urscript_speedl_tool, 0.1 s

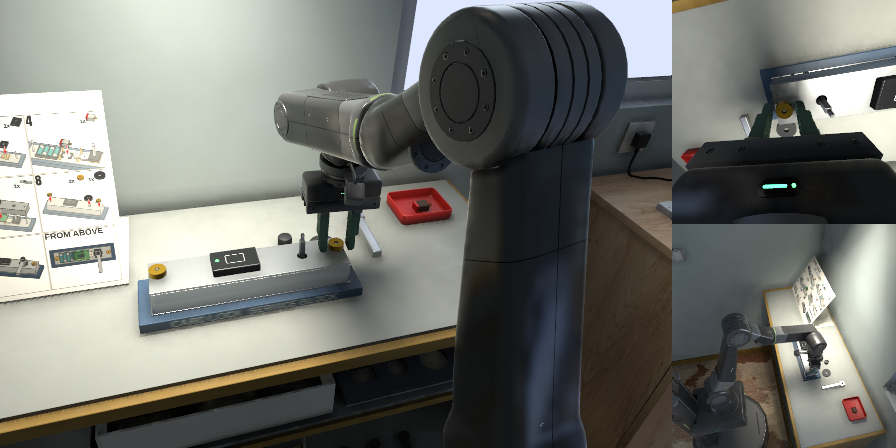R 36 498 657, 0 100 0, -97 0 -24, 34. Base. Camera 587, 4 58 82, 100 -7 0

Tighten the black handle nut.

speedl(in_tool([0.000, 0.000, 0.000, 0.00, 0.00, 0.00]), a=5)
rq_move(255)
set_base([0.000, 0.000, 0.00])
